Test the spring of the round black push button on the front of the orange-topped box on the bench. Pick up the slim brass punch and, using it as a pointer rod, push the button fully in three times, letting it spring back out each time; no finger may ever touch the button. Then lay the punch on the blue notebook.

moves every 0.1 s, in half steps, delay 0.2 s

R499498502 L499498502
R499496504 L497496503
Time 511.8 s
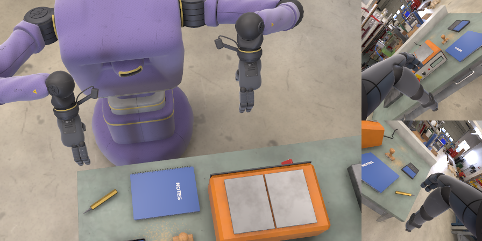C564 R429767357500600500514500401083t517489604i526592607m507592607e355749395 L541754392500600500487500599083t517511604i526408607m507408607e582751463

Re503504499 Le498502493
Re503508497 L497494503e498508489
R497496501e504512493 L499496502e498512489
Re506514494 Le496514486
Re507514492 Le496516482
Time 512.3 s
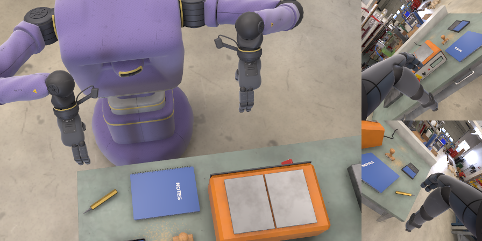C564 R429767357500600500514500401083t517489604i526592607m507592607e355750395 L541753393500600499487501599083t517511604i526408607m507408607e582752462

Re507516492 Le495518479
Re510520491 Le495520479
Re510522489 Le494522475
Re510520489 Le494520475
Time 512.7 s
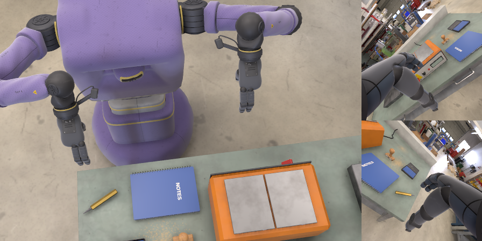C564 R429766357500600500514500401083t517489604i526592607m507592607e356753393 L541754392500600500487500599083t517511604i526408607m507408607e581755459

Re510518491 Le493518477
Re510520489 Le491518476
Re513522487 L497496501e492520474
Re512520489 Le491518476
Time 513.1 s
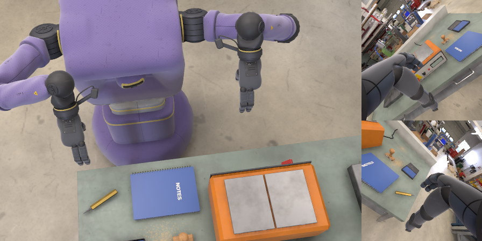C564 R429766357500600500514500401083t517489604i526592607m507592607e358757391 L541753393500600500487500599083t517511604i526408607m507408607e580760454

Re512520489 Le491520476
R499498502e513522487 L499498502e490522473
R498498499e512522489 Le490520473
Re511520491 Le491516478
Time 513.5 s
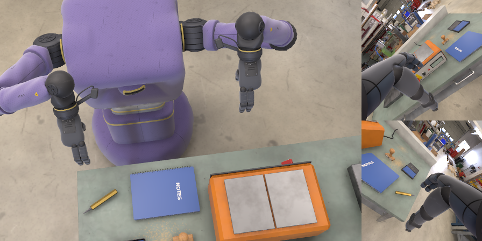C564 R429766357500600500514500401083t517489604i526592607m507592607e360761389 L541753393500600499487501599083t517511604i526408607m507408607e578764450

R499498504e509514492 L497498503e494510487
Re506512494 Le496506494
hold
hold
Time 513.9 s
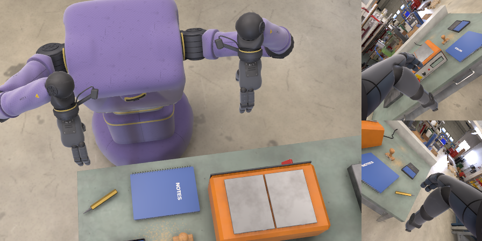C564 R429767357500600500514500401083t517489604i526592607m507592607e362765387 L541754392500600499487501599083t517511604i526408607m507408607e577767446

hold
hold
hold
R491500501 L477512488500496500500t500491501i500509500m500509500
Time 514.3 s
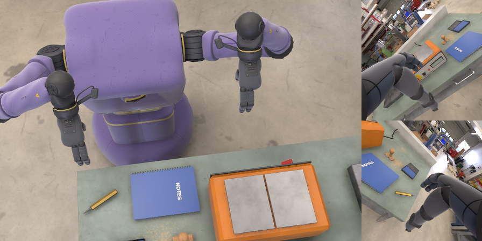C564 R429766357500600500514500401083t517489604i526592607m507592607e363765387 L541753393500600499487501599083t517511604i526408607m507408607e576767446

R482500502e485500506 L450526472500492500500t500489501i500512500m500512500
R473498504e474494514 L423538454500488500500t500486501i500512500m500512500
R471498505e468490519 L407546445500486500500t500488500i500512500m500512500e467486448
R468498506e467488522 L401548443500486500500t500487500i500512500m500512500e460482444
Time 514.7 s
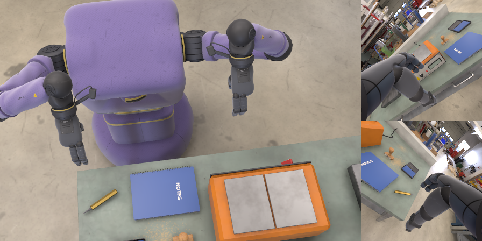C564 R427767357500600500514500401083t517489604i526592607m507592607e361765388 L534758388500600500483500599069t517502606i526418607m507418607e575767443

R468498506e467490522 L401550445500486500500t500494500i500512500m500512500e452484437
R469498504e470494519 L401552443500486500500t500495500i500505500m500505500e444482436
R469498504e474500514 L401552443500484500500t500497500i500504500m500504500e437476444
R468498506 L401550443497484501500t500497500e428478444
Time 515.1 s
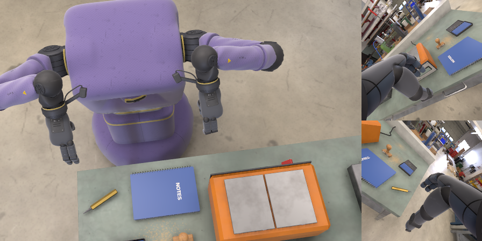C564 R420767358500600500514500401083t517489604i526592607m507592607e354763393 L513769375500600500472500596042t517490606i526432607m507432607e566764431

R468498506 L401550443497484501500i500503500e421492435
R471496505 L403550443500486500500t501488499i500509498m500505499e413498434
R471498505 L403552443500486500500t500499500i500500499m500500499
R470498507 L403552443500484500500i500498500m500498500
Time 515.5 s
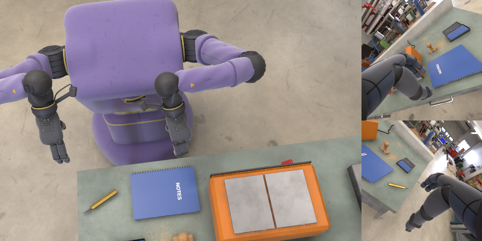C564 R413767358500600500514500401083t517489604i526592607m507592607e348763396 L491781362500600500461500592036t517486606i526435607m507435607e551759419

R470498507 L403554443500484500500
R471496505 L405552444497486501500
R473496505 L405554444497486501500e384528462
R473498505 L405554444500484500500e374544467
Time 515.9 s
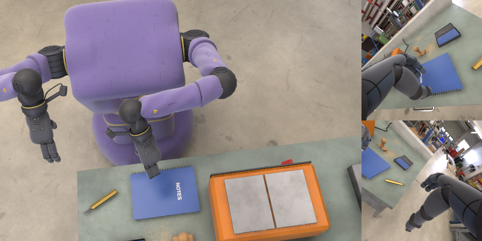C564 R407767359500600500514500401083t517489604i526592607m507592607e343765398 L470793349501600501450500587035t517485606i526434606m507434606e529761406

R473498505 L408552447500486500500
R475498504 L423548454500492500500
R483496507 L442536465497496501500
R490496505 L462524476
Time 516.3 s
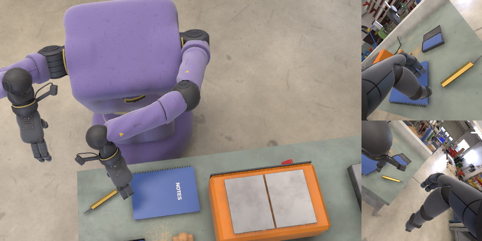C564 R400767359500600500514500401083t517489604i526592607m507592607e339767400 L449805337500600501441499581036t517486606i526434606m507434606e502770399

R494496504 L475514485
L489506494
L497500501
hold
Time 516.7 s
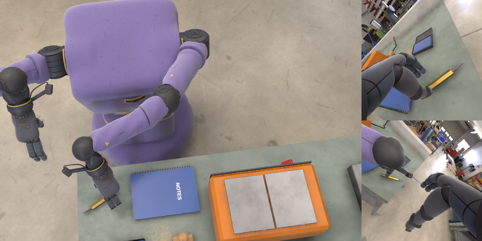C564 R398767360500600500514500401083t517489604i526592607m507592607e337768401 L441810332500600501440500580036t517486606i526434606m507434606e486777400

hold
R501498503
hold
L505496504
R502496505 L506494506
L504494506
hold
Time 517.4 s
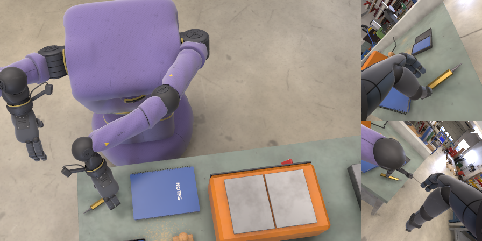C564 R397767360500600500514500401083t517489604i526592607m507592607e336768401 L441810332500600500440500580036t517486606i526434606m507434606e486777400

R503496503
hold
hold
L500502506
L499508508
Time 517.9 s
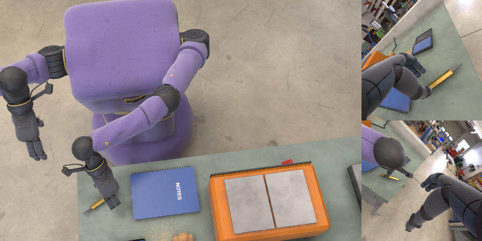C564 R398767360500600500514500401083t517489604i526592607m507592607e337768401 L441809332500600500440500580036t517486606i526434606m507434606e486777400

L499508508
L500508506
L500508506
L500508506500502500500
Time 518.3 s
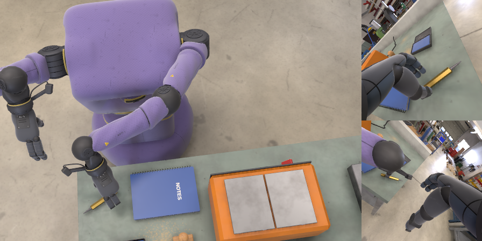C564 R398767360500600500514500401083t517489604i526592607m507592607e337768401 L441811333500600500440500580036t517486606i526434606m507434606e487777399

L501508504
L501508503
L503508503
L502510505
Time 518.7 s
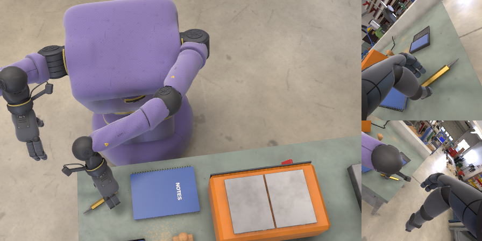C564 R398767360500600500514500401083t517489604i526592607m507592607e337768401 L440813333500600500441500581036t517486606i526434606m507434606e488778399

L503510503
L503508503
L503508503e500518494
L501508503
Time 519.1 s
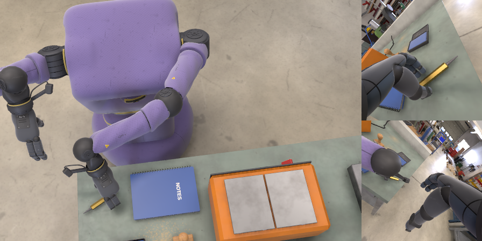C564 R398767360500600500514500401083t517489604i526592607m507592607e337768401 L440816333500600500441500581036t517486606i526434606m507434606e488779398

L503498503
hold
L501498503
hold
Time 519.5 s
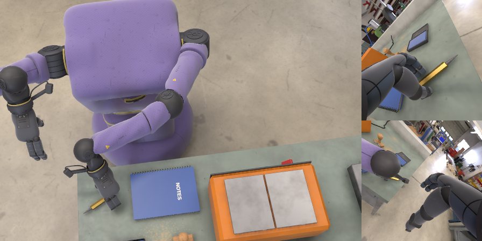C564 R398767360500600500514500401083t517489604i526592607m507592607e337768401 L440817333500600500441500581036t517486606i526434606m507434606e489781397

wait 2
Lt500498500i500501500m500501500
Lt500494500i500505500m500505500
hold
Lt500495500i500505500m500505500
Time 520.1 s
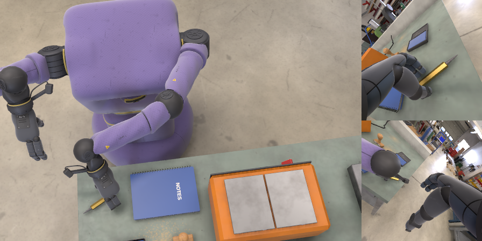C564 R398767360500600500514500401083t517489604i526592607m507592607e337768401 L440817333500600500441500581034t517485606i526435606m507435606e489781398

Lt500496500i500505500m500505500
Lt500496500i500505500m500505500
Lt500496500i500505500m500505500
Lt500496500i500505500m500505500
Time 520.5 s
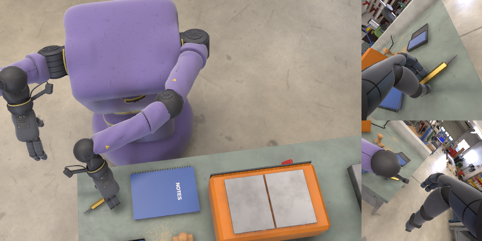C564 R398767360500600500514500401083t517489604i526592607m507592607e337768401 L440817333500600500441500581022t517479606i526441606m507441606e489781398

Lt500495500i500505500m500505500
Lt500495500i500505500m500505500
Lt500494499i500505500m500505500
L503498503t500497499i500501500m500500499
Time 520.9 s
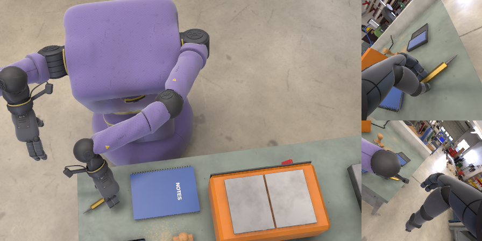C564 R398767360500600500514500401083t517489604i526592607m507592607e337768401 L440817333500600500441500581013t517476606i526447606m507447606e489781398

Lt501482494i500510495m500505498
Lt503469486i500519489m500510495
Lt505462479i500524484m500514493
Lt505464480
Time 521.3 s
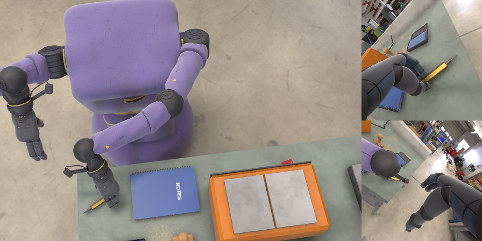C564 R398767360500600500514500401083t517489604i526592607m507592607e337768401 L440817333500600500441500581009t517473605i526449606m507449606e489781398

Lt505464480i500525484m500515493
hold
hold
hold
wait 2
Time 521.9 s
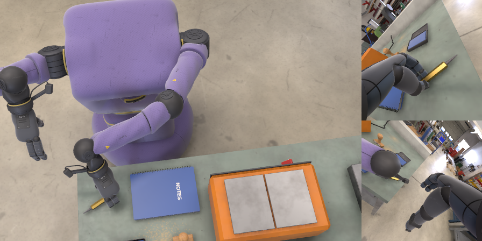C564 R398767360500600500514500401083t517489604i526592607m507592607e337768401 L440817333500600500441500581007t517472605i526449606m507449606e489781398

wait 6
L508482507
L519466513500498500500
L536450523500490500500
L552440535503482503500
L574436549505476504500e568456504
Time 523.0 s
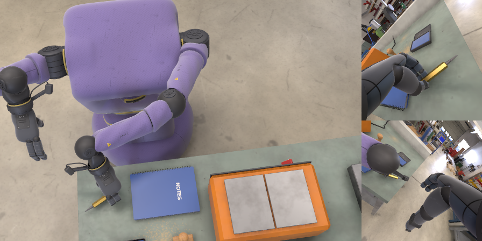C564 R398767360500600500514500401083t517489604i526592607m507592607e337768401 L443813335500600500440500580007t517472605i526449606m507449606e491779398

L594442558505472504500e585446512
L604454566503470503500e595436526
L607466569504468506500e600432543
L612474568504468506500e596434554
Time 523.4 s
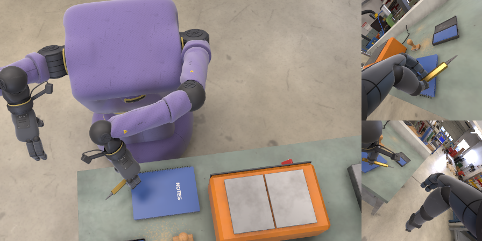C564 R398767360500600500514500401083t517489604i526592607m507592607e337768401 L460800345497600502426496567007t517472605i526449606m507449606e506769399

L614480567504468506500e590444558
L617488566504468506500e592464557
L619494560504470506500e596486552
L621498554504470506500e598504548
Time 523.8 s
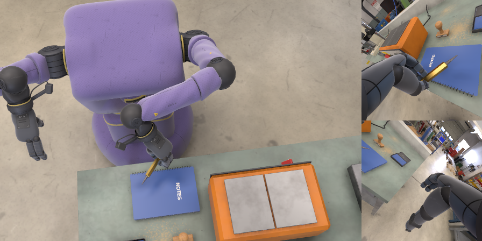C564 R398767360500600500514500401083t517489604i526592607m507592607e337768401 L484796359492600503413491548007t517472605i526449606m507449606e527755410

L624502551504468506500e595514550
L624506547502468505500e590522552
L623510542502470505500e585530555
L624512539502470505500e579536555
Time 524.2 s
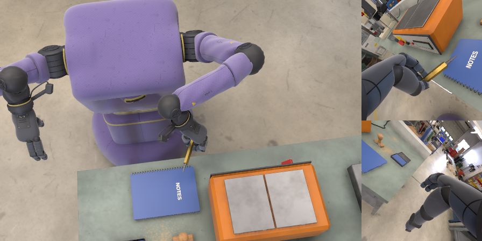C564 R398767360500600500514500401083t517489604i526592607m507592607e336768401 L510796370486599503404486526007t517472605i526449606m507449606e549754422

L625514537500468506500e573542557
L626516535500468506500e567546557
L621518531501470504500e558548554
L603516527501476503500e542538544
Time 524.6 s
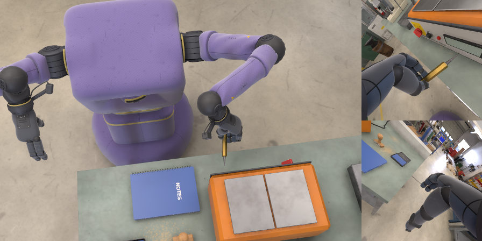C564 R398767360500600500514500401083t517489604i526592607m507592607e337768401 L537800378481598500402481503007t517472605i526449606m507449606e568761436

L579512521499482502500
L556506515499490502500
L537504510500496500500
L517500506
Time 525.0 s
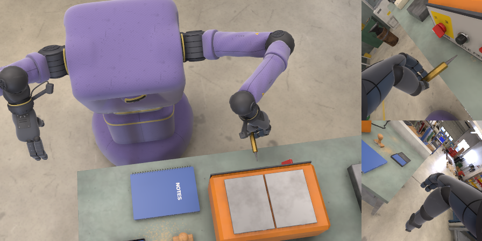C564 R398766360500600500514500401083t517489604i526592607m507592607e337768401 L558803383478597497403477487007t517472605i526449606m507449606e578770447

hold
hold
hold
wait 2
L496496501
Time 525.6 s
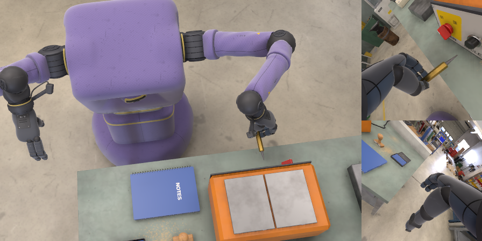C564 R398767360500600500514500401083t517489604i526592607m507592607e337768401 L561804383478598497403478486007t517472605i526449606m507449606e580773449

L494496500
hold
hold
hold
hold
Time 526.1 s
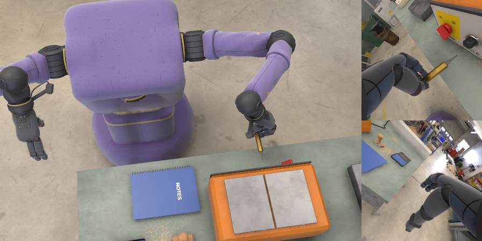C564 R398766360500600500514500401083t517489604i526592607m507592607e337768401 L561804383478598497403478486007t517472605i526449606m507449606e580772448

L503498497
L504498493
L505498491
L504496493
L503496492t506465481m500515492
L503496492
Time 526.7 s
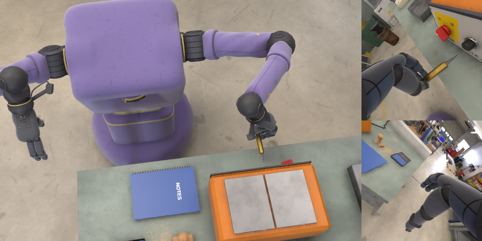C564 R398767360500600500514500401083t517489604i526592607m507592607e337768401 L562804381478598497403478486007t517472605i526449606m507449606e579772447

L501496490
L501498490
L501498492
L501496492
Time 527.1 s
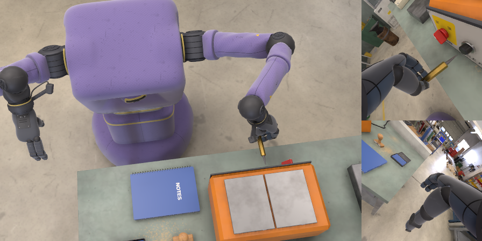C564 R398767360500600500514500401083t517489604i526592607m507592607e337768401 L563804379478597497403478486007t517472605i526449606m507449606e579772446

L501496492
L501496492
L501496492
L501496490
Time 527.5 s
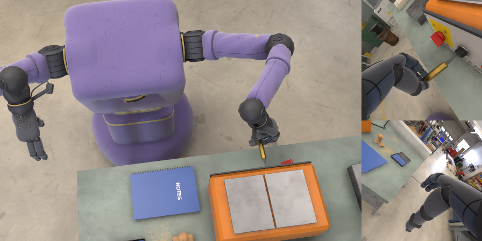C564 R398767360500600500514500401083t517489604i526592607m507592607e337768401 L563804377478598497403478486007t517472605i526449606m507449606e578771444

L499498489
L499498502
L499498504
hold
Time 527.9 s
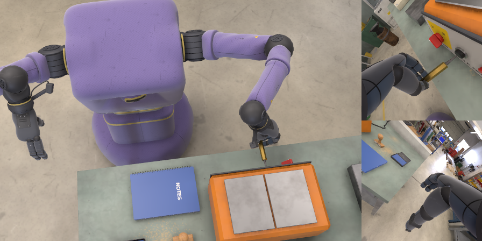C564 R398766361500600500514500401083t517489604i526592607m507592607e337768401 L563804376478598497403478486007t516472605i526449606m507449606e577771443

hold
hold
hold
L497496508
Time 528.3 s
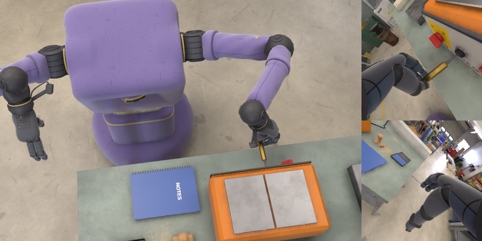C564 R398767360500600500514500401083t517489604i526592607m507592607e337768401 L563804376478598497403478486007t517472605i526449606m507449606e577771443

L497496516
L497496516
L498496512
hold
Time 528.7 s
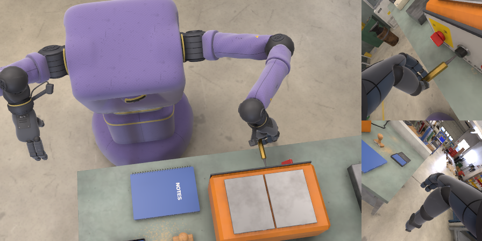C564 R398767360500600500514500401083t517489604i526592607m507592607e337768401 L563804377478598497403478486007t517472605i526449606m507449606e578772444

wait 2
L500498500
L499498496
L500498494
L500496494
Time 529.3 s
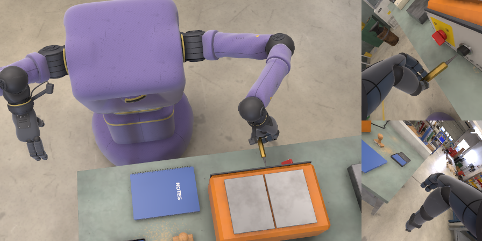C564 R398766360500600500514500401083t517489604i526592607m507592607e337768401 L563804378478598497403478486007t517472605i526449606m507449606e578772445

L501496492
L501496492
L501498492
L501498492
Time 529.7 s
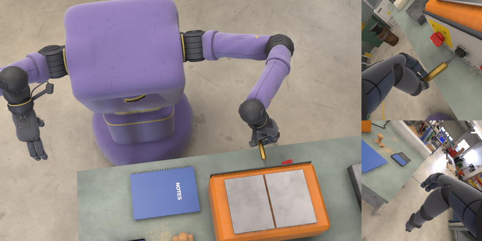C564 R398766360500600500514500401083t517489604i526592607m507592607e337768401 L563804376478598497403478486007t517472605i526449606m507449606e578772444

L499496502
hold
hold
Li500526483m500516492
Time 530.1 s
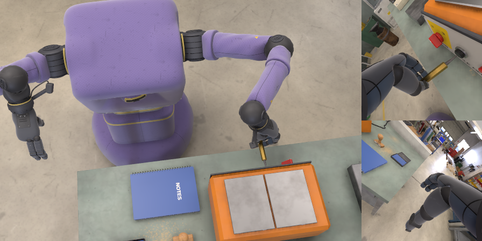C564 R398766360500600500514500401083t517489604i526592607m507592607e337768401 L563804376478598497403478486007t517472605i526449606m507449606e577772443

hold
hold
L497496509
L497496516
L497496516
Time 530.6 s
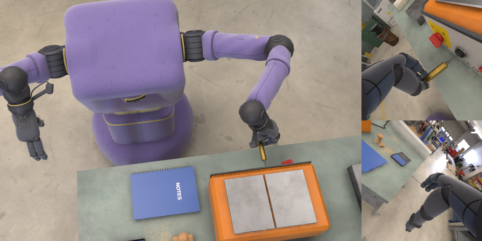C564 R398767360500600500514500401083t517489604i526592607m507592607e337768401 L563804376478598497403478486007t517472605i526449606m507449606e577772443

L498496512
hold
hold
hold
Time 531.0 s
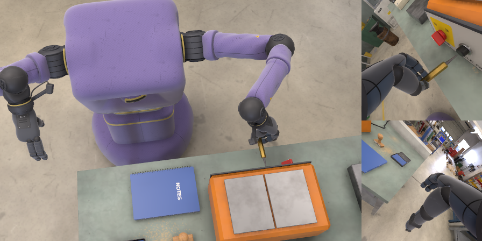C564 R398767360500600500514500401083t517489604i526592607m507592607e337768401 L563804378478598497403478486007t517472605i526449606m507449606e578772445

L498496499
L499496496
L500498494
L501498492
L501496492
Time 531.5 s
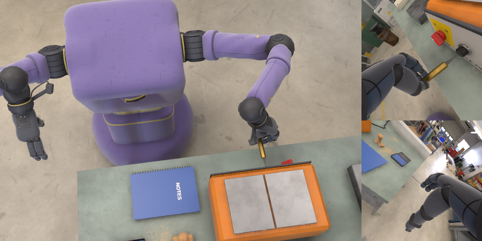C564 R398766360500600500514500401083t517489604i526592607m507592607e337768401 L563804377478598497403478486007t517472605i526449606m507449606e578772445

L501496492
L501498492
L501498492
L499496502
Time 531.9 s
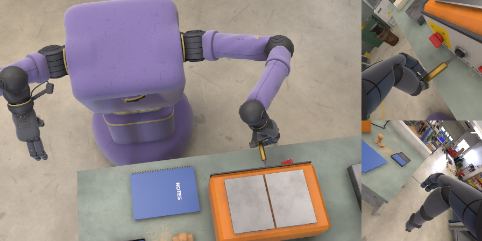C564 R398766360500600500514500401083t517489604i526592607m507592607e337768401 L563804376478598497403478486007t517472605i526449606m507449606e578772443

L499496504
hold
hold
hold
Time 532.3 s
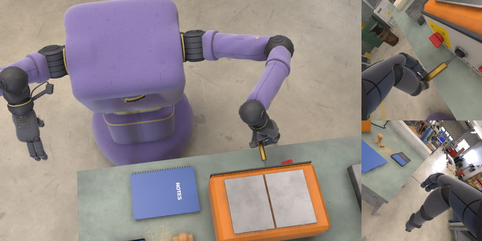C564 R398767360500600500514500401083t517489604i526592607m507592607e337768401 L563804376478598497403478486007t517472605i526449606m507449606e578772443

hold
L499496510
L497496516
L497496516
L498496512
